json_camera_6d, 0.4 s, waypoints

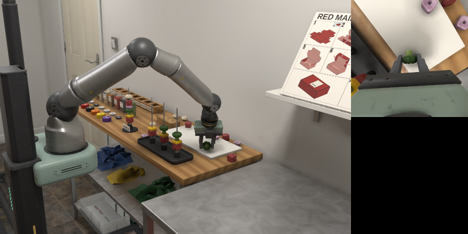R 132 121 1606, -3 79 62, 100 -1 6, 38. Base. Camera 1532, 0 -95 -31
{"arm": {"position": [0.132, 0.121, 1.606], "rotation": [-0.058, -0.616, 0.785, 0.998, -0.012, 0.065], "gripper": 0.038}, "base": [0.000, 0.000, 0.000]}

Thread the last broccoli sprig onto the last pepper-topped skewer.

{"arm": {"position": [0.093, 0.055, 1.602], "rotation": [0.075, -0.424, 0.903, 0.997, 0.032, -0.068], "gripper": 0.035}, "base": [0.000, 0.001, 0.001]}
